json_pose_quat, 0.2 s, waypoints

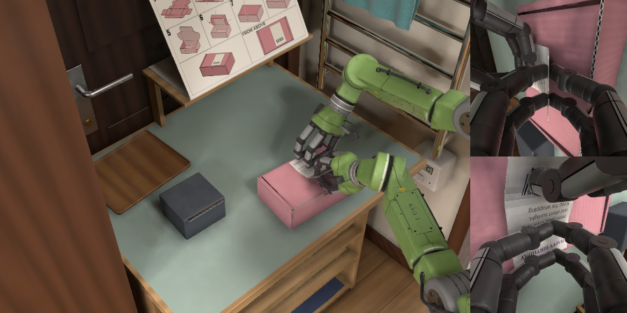R 654 -28 82, 9 58 -81, 10 80 59, 0, tips 18 -1 141, 18 7 147, -18 9 147, -18 1 141. L 584 -17 95, 74 -15 -66, -64 13 -76, 0, tips 19 4 145, 18 -6 146, -18 -5 145, -18 5 146. Base. Camera -29 774 1140, 54 -45 -71, -67 -74 -4
{"right": {"position": [0.654, -0.028, 0.082], "rotation": [0.029, 0.062, 0.949, 0.309], "gripper": 0.000, "thumb": [0.018, -0.001, 0.141], "index": [0.018, 0.007, 0.147], "middle": [-0.018, 0.009, 0.147], "ring": [-0.018, 0.001, 0.141]}, "left": {"position": [0.584, -0.017, 0.095], "rotation": [0.263, -0.577, 0.704, -0.321], "gripper": 0.000, "thumb": [0.019, 0.004, 0.145], "index": [0.018, -0.006, 0.146], "middle": [-0.018, -0.005, 0.145], "ring": [-0.018, 0.005, 0.146]}, "base": [0.000, 0.000, 0.000]}

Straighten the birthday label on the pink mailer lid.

{"right": {"position": [0.651, -0.027, 0.068], "rotation": [0.020, 0.062, 0.949, 0.309], "thumb": [0.018, 0.014, 0.133], "index": [0.018, -0.028, 0.124], "middle": [-0.018, -0.028, 0.122], "ring": [-0.018, 0.023, 0.126]}, "left": {"position": [0.587, -0.017, 0.097], "rotation": [0.265, -0.581, 0.701, -0.319], "thumb": [0.019, 0.005, 0.145], "index": [0.018, -0.007, 0.145], "middle": [-0.018, -0.006, 0.145], "ring": [-0.018, 0.006, 0.146]}}
